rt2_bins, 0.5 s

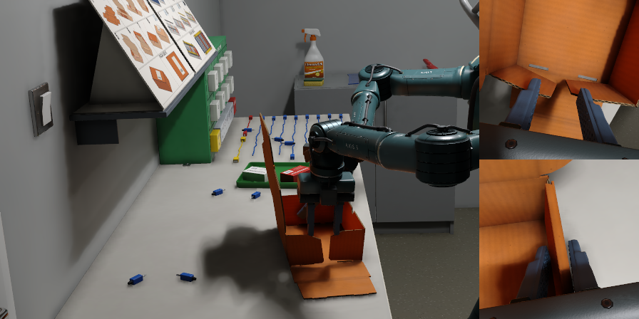R 535 -62 42, 64 -5 -76, 18 -96 22, 23. L 481 173 84, 7 -13 -99, -98 -17 -5, 43. Base. Camera 455 1658 667, 12 -95 -28, -99 -11 -6

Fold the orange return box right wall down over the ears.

0 131 128 112 121 110 133 207 128 128 128 128 128 128 151 128 128 128
